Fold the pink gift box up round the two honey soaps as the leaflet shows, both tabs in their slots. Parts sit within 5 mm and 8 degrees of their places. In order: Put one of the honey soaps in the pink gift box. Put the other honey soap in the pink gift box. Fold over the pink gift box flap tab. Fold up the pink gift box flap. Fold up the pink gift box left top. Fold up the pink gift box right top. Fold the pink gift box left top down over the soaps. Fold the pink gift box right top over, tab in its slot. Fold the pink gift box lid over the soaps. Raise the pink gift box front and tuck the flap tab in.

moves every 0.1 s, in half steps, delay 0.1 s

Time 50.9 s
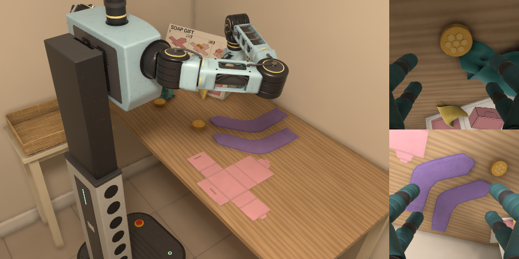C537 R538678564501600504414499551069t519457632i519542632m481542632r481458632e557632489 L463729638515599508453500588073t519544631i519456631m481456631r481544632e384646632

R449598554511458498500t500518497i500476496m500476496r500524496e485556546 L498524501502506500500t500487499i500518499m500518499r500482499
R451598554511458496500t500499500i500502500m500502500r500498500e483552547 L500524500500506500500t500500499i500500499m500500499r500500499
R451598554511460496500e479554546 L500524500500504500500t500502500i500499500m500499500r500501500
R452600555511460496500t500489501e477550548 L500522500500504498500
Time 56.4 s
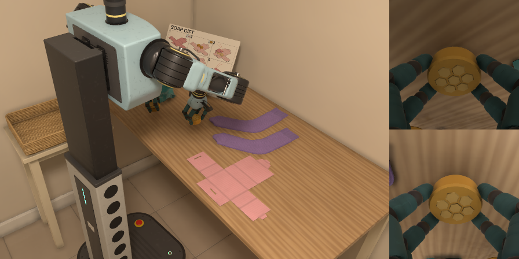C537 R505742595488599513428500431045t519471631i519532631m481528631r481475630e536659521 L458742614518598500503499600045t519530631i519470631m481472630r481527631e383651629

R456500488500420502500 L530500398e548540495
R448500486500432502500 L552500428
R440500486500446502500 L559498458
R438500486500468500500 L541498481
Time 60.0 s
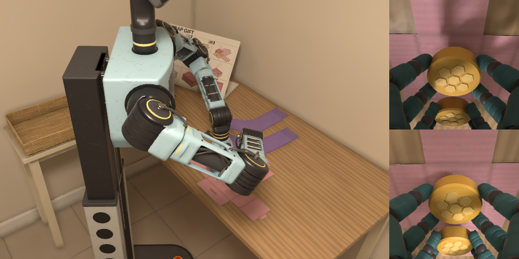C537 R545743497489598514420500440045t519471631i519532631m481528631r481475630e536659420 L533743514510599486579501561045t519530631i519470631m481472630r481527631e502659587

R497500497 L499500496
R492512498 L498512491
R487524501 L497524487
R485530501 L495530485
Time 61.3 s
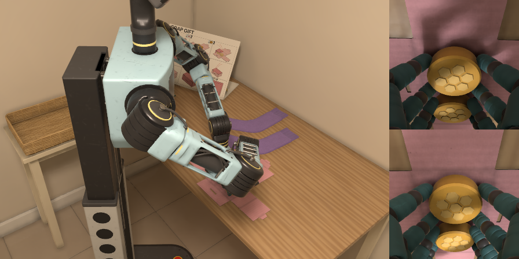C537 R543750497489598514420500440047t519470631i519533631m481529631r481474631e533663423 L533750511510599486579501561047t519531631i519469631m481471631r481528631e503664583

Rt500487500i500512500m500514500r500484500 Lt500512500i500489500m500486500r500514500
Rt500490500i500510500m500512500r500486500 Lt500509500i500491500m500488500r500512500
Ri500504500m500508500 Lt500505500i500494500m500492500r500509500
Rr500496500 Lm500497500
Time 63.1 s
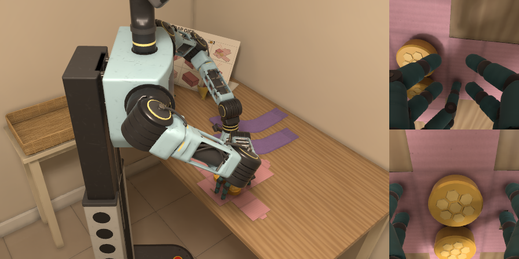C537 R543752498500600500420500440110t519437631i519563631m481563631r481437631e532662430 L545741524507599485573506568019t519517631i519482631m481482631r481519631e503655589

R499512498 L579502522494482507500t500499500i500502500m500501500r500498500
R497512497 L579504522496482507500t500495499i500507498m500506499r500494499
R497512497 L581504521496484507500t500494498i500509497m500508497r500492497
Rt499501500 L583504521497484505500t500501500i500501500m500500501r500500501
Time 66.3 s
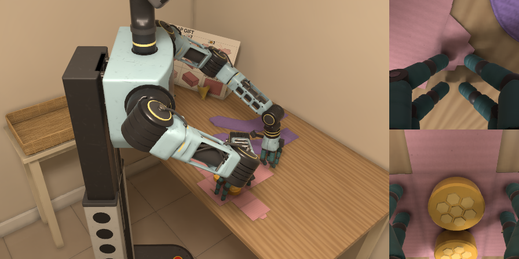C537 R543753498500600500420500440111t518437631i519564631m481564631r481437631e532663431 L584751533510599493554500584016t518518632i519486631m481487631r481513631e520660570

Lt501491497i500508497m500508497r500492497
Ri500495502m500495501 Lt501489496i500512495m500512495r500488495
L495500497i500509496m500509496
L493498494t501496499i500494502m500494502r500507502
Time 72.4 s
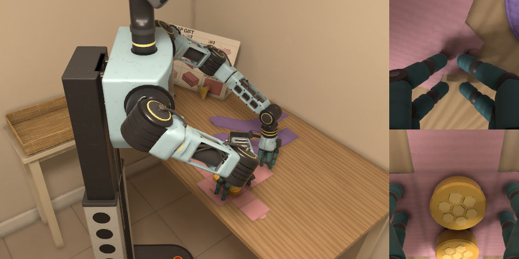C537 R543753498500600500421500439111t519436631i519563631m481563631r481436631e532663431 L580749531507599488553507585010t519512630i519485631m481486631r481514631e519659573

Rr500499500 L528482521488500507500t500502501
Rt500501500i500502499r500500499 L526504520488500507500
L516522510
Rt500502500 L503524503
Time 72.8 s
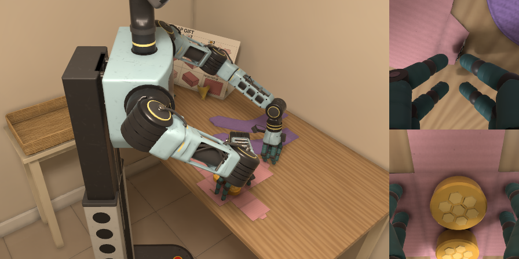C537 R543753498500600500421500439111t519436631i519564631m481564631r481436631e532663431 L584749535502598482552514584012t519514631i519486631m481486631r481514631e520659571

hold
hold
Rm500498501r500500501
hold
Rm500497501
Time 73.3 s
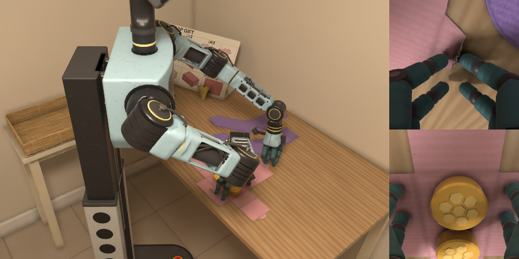C537 R543753498500600500421500439111t519437631i519564631m481564631r481436631e532663431 L584751535503598482552514584012t519514631i519486631m481486631r481514631e520660569

L499500498503500497500
R497514495t500501501r500501500 L497502495505500495500
L494504492
Ri500501500 L488502491504500499500
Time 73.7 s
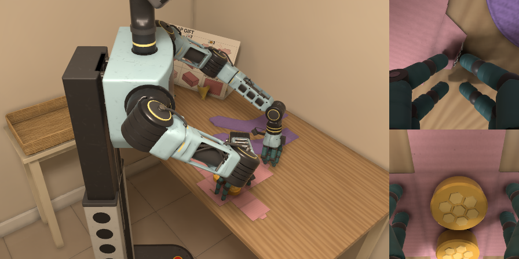C537 R543753498500600500421500439111t519437631i519564631m481564631r481436631e532663431 L584751534505599484553511584012t519514631i519486631m481486631r481514631e520660570

L486502489504500499500
Rm500497501r500501501 L484504488507500496500
Rt500502501 L485504486t500500499
Rr500502501 L483504486
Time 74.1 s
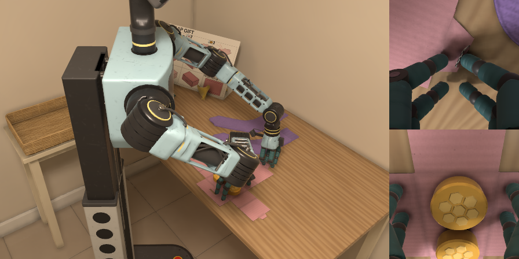C537 R543753498500600500421500439111t519437631i519564631m481564631r481436631e532663431 L582751533507599487553507584013t518515632i519486631m481486631r481514631e519660571

Rm500496501 L486504489
L490504491500500500500t500497499
Ri500500501 L491504494509500496500t500494499
L492502492517500490500t501493499
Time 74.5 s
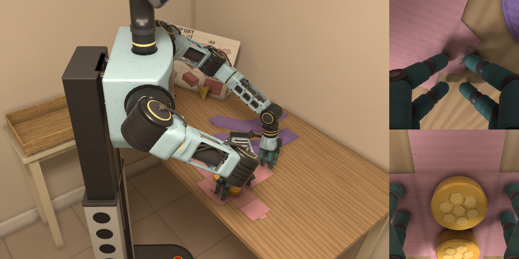C537 R543753498500600500421500439111t519437631i519564631m481564631r481437631e532663431 L581751532508599489553505584017t518519632i519486631m481486631r481514631e519660572

L492498490521498488500t501492499
Ri500499500 L494494492517498490500t501491498
L495490495507498496500t501490497i500500501
Rt500501500 L495486497495500503500t501489497
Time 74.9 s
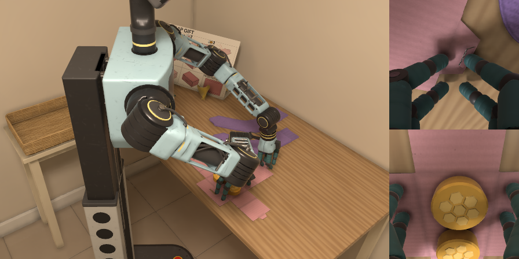C537 R543753498500600500421500439111t518437631i519564631m481564631r481437631e532663431 L581750531514599500553493584016t518518633i519486631m481486631r481514631e519659572

L495482497488500509500t501489496
Rm500495502 L493480496483500512500t501488496
Rr500502500 L490480491483498510500
L486482489486498509500t501487496
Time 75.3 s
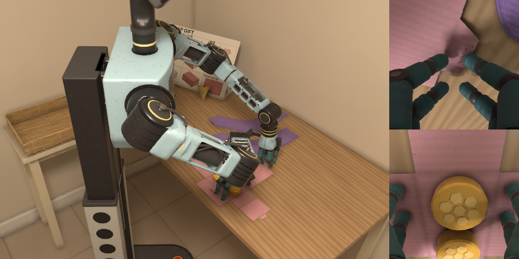C537 R543753498500600500421500439111t518437631i519564631m481564631r481437631e532663431 L580747531509599492554502584014t518516632i519486631m481486631r481514631e519658574

Ri500498500 L483486486490498506500t501488496
Ri500498501 L479492483t501488496
Ri500498501m500494502r500502501 L476498478500500502500t501490496e499496504
L478502479503500497500e501496502
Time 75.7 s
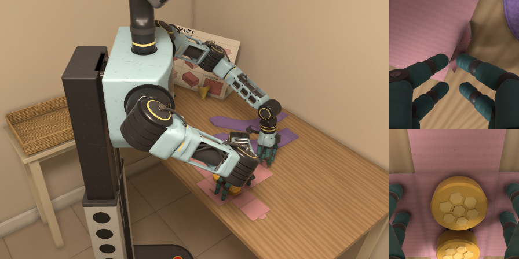C537 R543753498500600500421500439111t518437631i519564631m481564631r481436631e532663431 L577745529507599489553506584004t520507629i519486631m481486631r481514631e518657576

Ri500498501 L480502479505500495500t500499499
L481504483507498496500t499503501
Rt501502501 L486494491497498503500t499508503
L494480499483500512500t499512503i500496500m500496500r500504501
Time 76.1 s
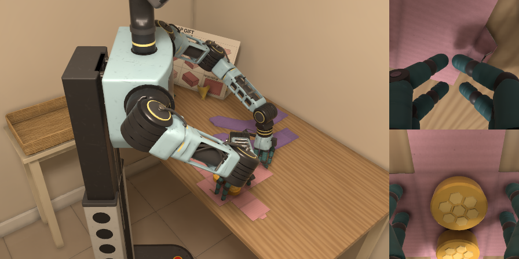C537 R543753498500600500421500439111t518436631i519563631m481563631r481436631e532663431 L574745526509599492553502585005t519508629i519486631m481486631r481514631e518657576

L505468503473500518500t500518503i500488500m500488500r500511501
Rr500503502 L512466503469500519500t500514501m500489500r500511500
L524476510469500519500
Rm500494502 L534488522469500518500
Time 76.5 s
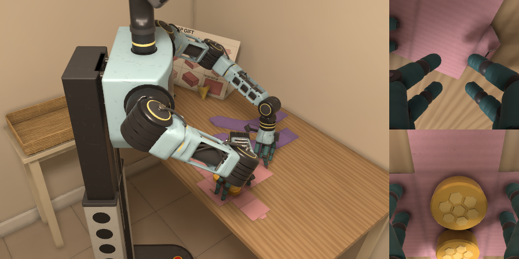C537 R543753498500600500421500439110t519437631i519563631m481563631r481436631e532663431 L576740527498597475551522583033t519524631i519476632m481476631r481524631e517656577

L533510524474500515500
Ri500498501r500504501 L524526520479500512500
L512542509
L500548502
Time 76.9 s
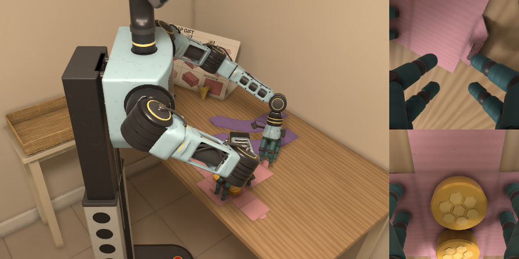C537 R543753498500600500421500439110t519437631i519564631m481563631r481437631e532663431 L580743530490592462549538579035t519525631i519474632m481475631r481525631e520659571

Rm500494503 L486542489
L472530479
Rt500502500i500497501 L467516474
L469506476
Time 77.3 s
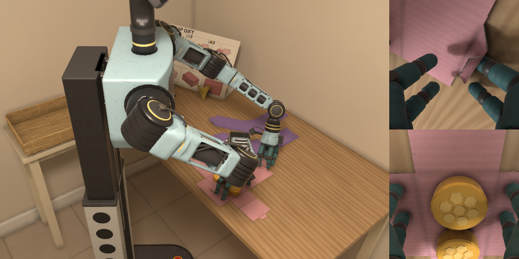C537 R543753498500600500421500439110t519437631i519563631m481564632r481437631e532663431 L577749528491592462549537579036t519526631i519474632m481475631r481525631e519662570

L475504482
Rm500493502
Lt500496500
Rt500501501 Lt500494500
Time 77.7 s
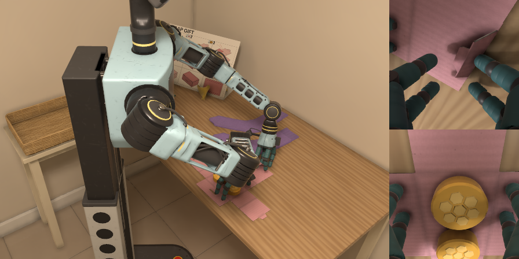C537 R543753498500600500421500439110t519437631i519563631m481564632r481437631e532663431 L575749526491592463550536579039t518529631i519474632m481475631r481525631e518661572

Rm500493501
Lt501493500
Rr500504501 Lt501492500
L492504492t501491499
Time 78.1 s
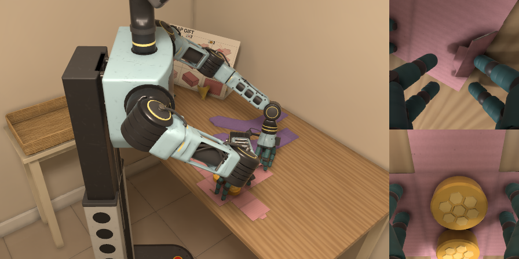C537 R543753498500600500421500439110t519437631i519563631m481563631r481437631e532663431 L575749527491593463550536579039t518529632i519474632m481475631r481525631e518661572

L492500492
Ri500497502 L492494492t501491499
L492486492t502490499
L492478492t502488498
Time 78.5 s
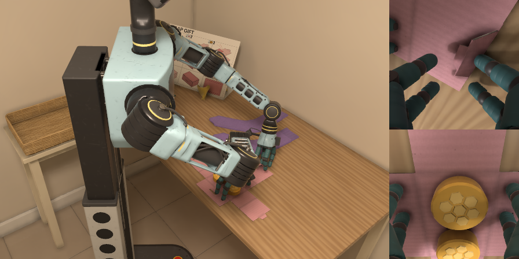C537 R543753498500600500421500439110t519437631i519564631m481563631r481437631e532663431 L575748526491592463550536579039t518530632i519474632m481475631r481525631e517661572

Rt500501501 L490472491
R497514495r500503501 L488468491t501486497
Ri500496501 L488464489e500482518
Rm500494503 L487460487t501485496
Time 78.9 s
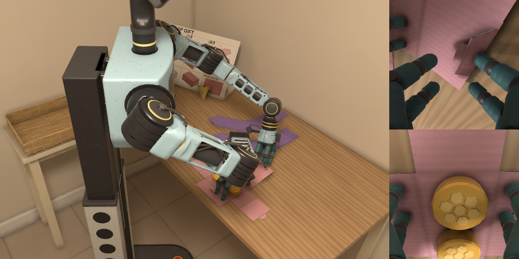C537 R543753498501600500421500439110t518437632i519564631m481563631r481437631e532662431 L574743526492592463550536579039t519529632i519474632m481475631r481525631e516659576

Ri500495501 L481458483t500485496
Rt500501500r500502501 L476456478t500486496
Rt500500499 L469458474t500487497
L466460470
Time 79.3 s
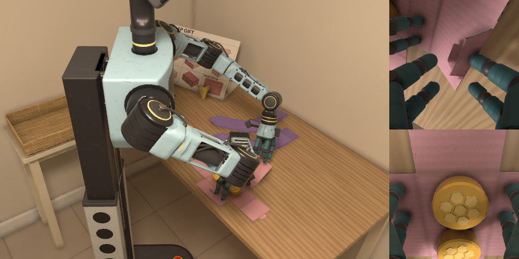C537 R543753498500600500421500439110t518437631i519564631m481563631r481437631e532663431 L572735524492593463550536579032t519523630i519474632m481475631r481525631e515655580

L464468469
L468472470t500496500
L469478472t500500501
Rm500494501 L473478475t499503502
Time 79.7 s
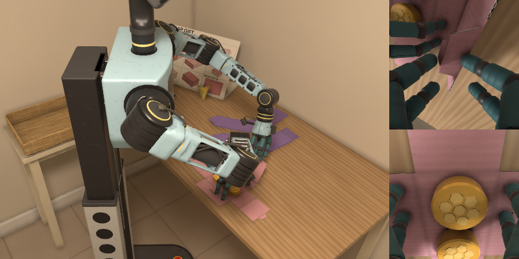C537 R543753498499600500421500439110t518437631i519563631m481563632r481437631e532663431 L567730520491592463549537579025t519515629i519474632m481475631r481525631e514654582

L485462486t499504502
Rt500500501 L498442501t499501501i500506500m500505500r500496500
L480448534i500505499m500504499
Rm500495502 L448472564500498502500t500496499i500508498m500507498r500494499
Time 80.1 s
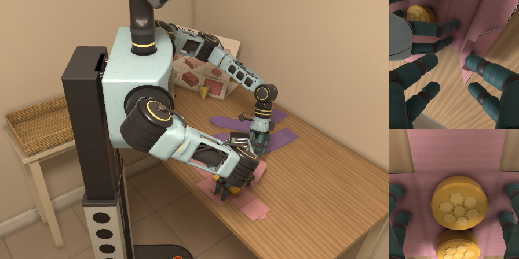C537 R543753498500600500421500439110t518436631i519563631m481562631r481437631e532663431 L564722519491592462549537579025t518519631i519477631m481477631r481523631e511650586

L423496587503488505500t500492498i500511496m500511496r500489497
R499514498 L411504592508472510500t500498500i500503500m500502500r500497500
Rt500501500 L404510589511460513500t500498501i500502501m500502501r500497501
L398514579515452514500i500500502m500500502r500499502
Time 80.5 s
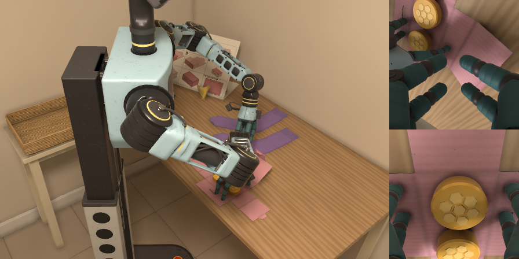C537 R543753498500600500421500439110t518437631i519563631m481563631r481437631e532663431 L550721534493593464537536586015t518514630i519484630m481483630r481517630e497644597

L390524561515450516500i500502501m500502501r500497501
Rm500495501 L383532543515450516500m500503500
L380540522515450516500t500497499i500504499m500504499r500496499
Rt501501501 L380544505515450516500t501500500i500501500m500502500r500499500
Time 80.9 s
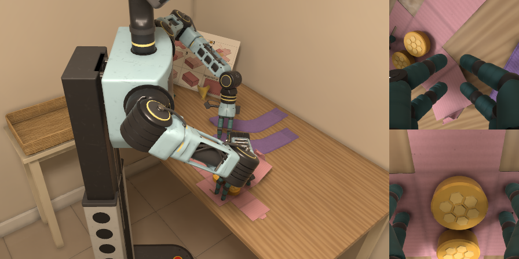C537 R543753498500600500421500439110t518437631i519563631m481563631r481437631e532663431 L530727543495596471506529595012t518513631i519486631m481485630r481514631e483636603

Rm500496502 L380548495515450516500t500501500
L381550491515452514500m500500501
L389560491514460511500
L401568492510470509500
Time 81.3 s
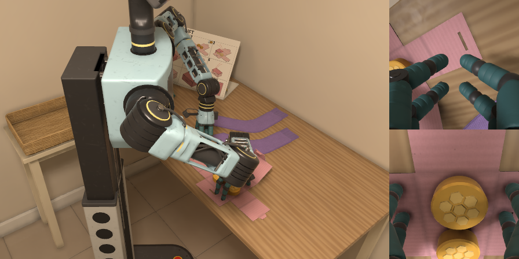C537 R543753498500600500421500439110t519437632i519563631m481563631r481437631e532663431 L510736543494597478477520595012t518514631i519486631m481486631r481514631e478635604

Rt500501500 L432572493
L464568496e515536489
Rm500496501 L488554497
L498538500
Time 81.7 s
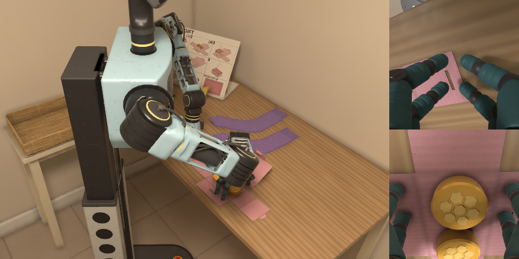C537 R543753498500600500421500439110t519437631i519563631m481563631r481437631e532662431 L501748542494598480470518594012t518514631i519486631m481486631r481514631e480641602

L500524498
Rt500501500m500496501 L500516498
hold
hold
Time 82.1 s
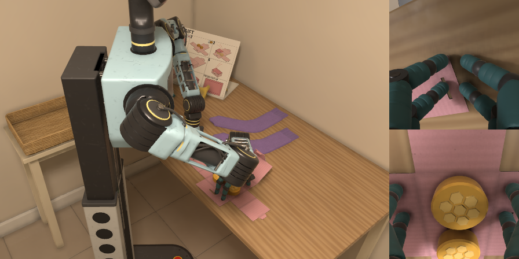C537 R543753498500600500421500439110t519437631i519563631m481563631r481437631e532662431 L501751542494598480470517594012t518514631i519486631m481486631r481514631e481643602

Ri500495502
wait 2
L501502494496500499500
Rr500502500 L505502489492500498500
L508502483
L511502480
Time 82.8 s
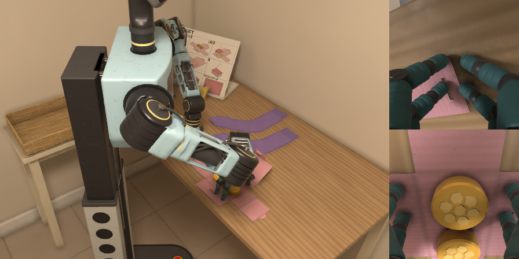C537 R543753498500600500421500439110t519437631i519563631m481563631r481437631e532662431 L501751541494597478470519593012t518514631i519486631m481486631r481513631e481644602

L510502484r500501501
Rm500497502 L507502487498500500500
hold
Lr500496500
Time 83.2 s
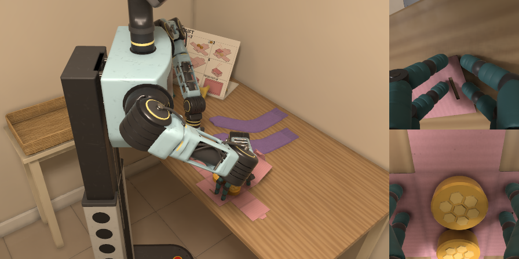C537 R543753498500600500421500439110t519437631i519563631m481563631r481437630e532662431 L502751539495597477469520593012t518514631i519486631m481486631r481518632e481644601

Rr500503502 L505502495r500494500
Rt500501501m500497501 L505496495r500493499
L505492495r500492499
L505488495r500491498
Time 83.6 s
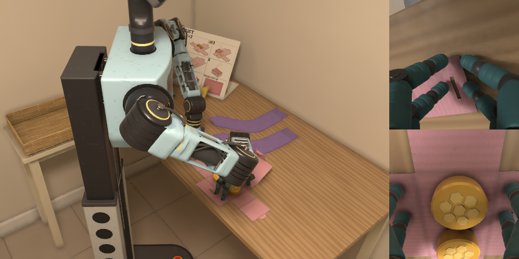C537 R543753498500600500421500439110t519437631i519563631m481563632r481437631e532662431 L503750539494597477469520593012t518514631i519486631m481486631r481519633e481644601

Lr500490497
Lr500488497
Lr500487496
Rm500497500
L503498495r500486495
Lr500485495
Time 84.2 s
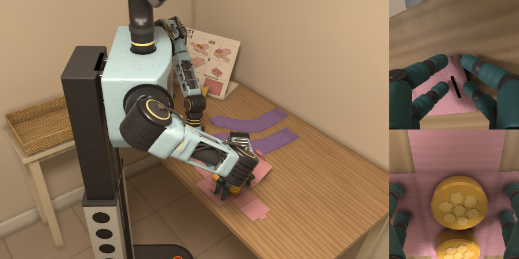C537 R543753498500600500421500439110t519437631i519563631m481563631r481437631e532662431 L503749539494597477469520593012t518514631i519486631m481486631r481519633e481643602

L503492495r500484494
L506488493r500484494
Rr500502500 L506480491r500483493
L509476490r500483493
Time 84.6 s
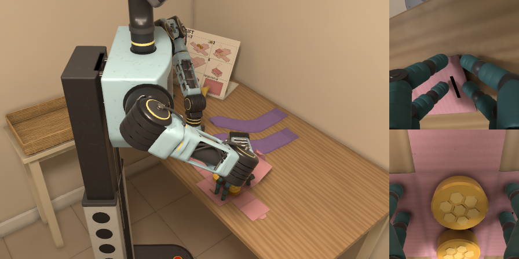C537 R543753498500600500421500439110t519437631i519563631m481563631r481437631e532662431 L503748539494597477469520593012t518514631i519486631m481486631r481518633e480642602

L509472486r500482492
Rm500498502 L512470484r500482492
Rt500501500 L515468481r500481492
Ri500495501 L515470479499500496500t500506500i500493500m500493500r500487493
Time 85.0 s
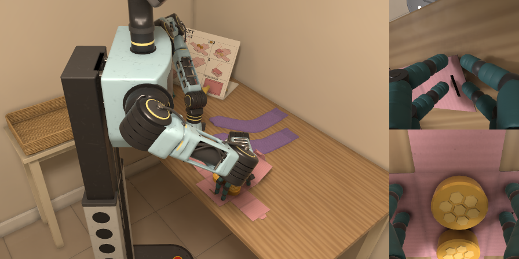C537 R543753498500600500421500439110t519437631i519563631m481563631r481437631e532662431 L503743539494597477469520593012t518514631i519486631m481486631r481517632e480640603

Rr500502501 L506482483496486483500t500514500i500486500m500486500r500497495
L496498491493470470500m500486500r500500496
L494516507486462470500r500501497
L497530520482460479500r500503499
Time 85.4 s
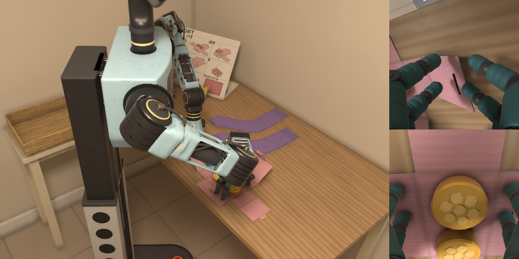C537 R543753498500600500421500439110t518437631i519563631m481563632r481437631e532662431 L504740537507597476461525589036t518526631i519475631m481474631r481517628e477638603

L506540528481462485500i500498500r500509502
Rm500497500 L511544523482464490500r500510503
Rr500502501 L516534512486474491500r500508503
L516522502489486493500r500505502
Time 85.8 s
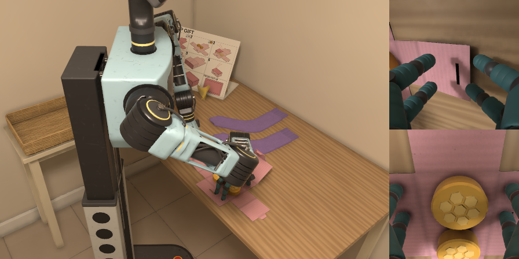C537 R543753498500600500421500439110t519437631i519563631m481563631r481437631e532662431 L506747541522593469446538575040t518528631i519472631m481471631r481525629e475639603

Ri500495502 L517510490491496494500
L521502480492500492500
L520498474492500492500
L520494476492500492500m500501500
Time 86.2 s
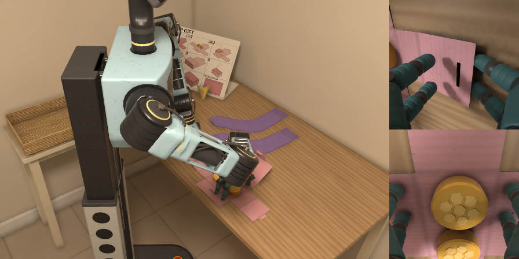C537 R543753498500600500421500439110t519437631i519563631m481563631r481437631e532662431 L509749539527589465445545570040t518528631i519472631m481471631r481528631e475641603

L512490484492500492500t500497500i500506499m500506499r500495499
L506486493492500492500t500496500i500505500m500505500r500496500
L498484500t500495500m500505500r500495500
L498482501497500497500t500495500i500504500m500505500r500496500
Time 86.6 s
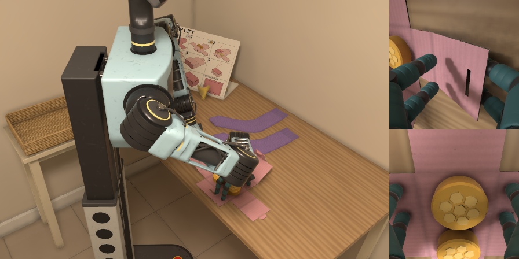C537 R543753498500600500421500439110t519437631i519563631m481563631r481437631e532662431 L511747536531586460447551568034t518526631i519476631m481475631r481525631e474640603

Rm500498501 L498482500t500496500i500504500r500496500
Rm500498502 L500482498t500496500i500504500m500505500r500496500
L500484500t500496500i500504500m500505500r500496500
Ri500495503 L500486500t500496500i500504500m500505500r500496500
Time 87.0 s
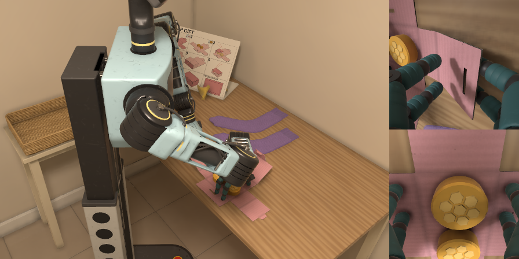C537 R543753498500600500421500439110t519437631i519563631m481563631r481437631e532662431 L511744537532586459447552568025t518521631i519480631m481480631r481521631e474638604

L500488498t500496500i500504500m500505500r500496500
Rm500497501r500502501 L500490498t500495500i500504500m500505500r500496500
Rt500501501 L500490500t500495500i500504500m500505500r500496500
Ri500495501 L498492500t500495500i500504500m500505500r500496500
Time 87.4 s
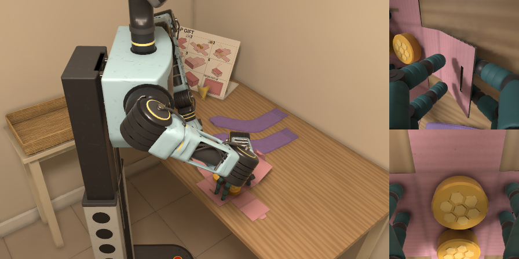C537 R543753498500600500421500439110t519437631i519563632m481563632r481437631e532662431 L511742537532586459447552568016t518516631i519484631m481486631r481517631e474636604

L498494500t500495500i500504500m500505500r500496500
Ri500495501 L498496500t500495500i500498500m500505500r500501500
Lt500495500m500505500
Rm500497500 Lt500495500m500505500
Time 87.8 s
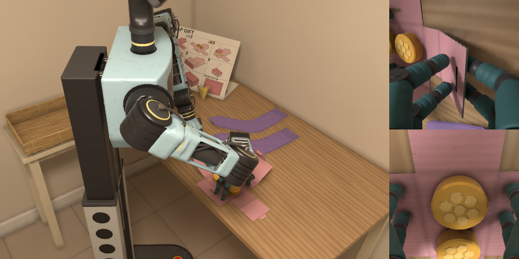C537 R543753498500600500421500439110t519437631i519563631m481563632r481437631e532662431 L511741537532586459447552568008t518510631i519486631m481491631r481514631e473635604

Lt500498499i500503499m500502499r500497499
Ri500495501 Lt500496497i500509497m500507496r500492497
Rt500501500 Lt500493496i500514496m500511494r500487496
Lt500492496i500512496m500512494r500488496
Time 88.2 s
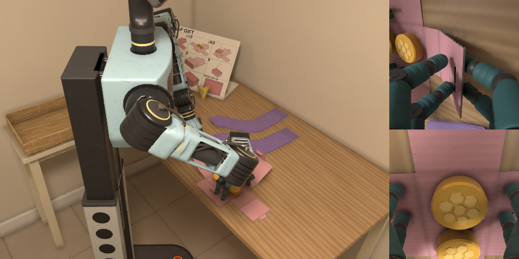C537 R543753498500600500421500439110t519437631i519563631m481563631r481437631e532662431 L511741537532586459447552568005t518509631i519487630m481493631r481513630e473635604

Lr500492497
Li500505498
L500494500
Ri500494502 L502486499
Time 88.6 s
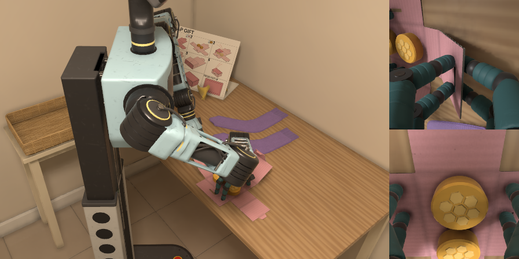C537 R543753498500600500421500439110t519437631i519563631m481563631r481437631e532662431 L511741537532586459448552568000t518508630i519494628m481493630r481508629e473635604

Rm500498502 L509472490503500503500
L517460479508498508500
L526452469517498514500
Rm500497501 L530450460522500519500
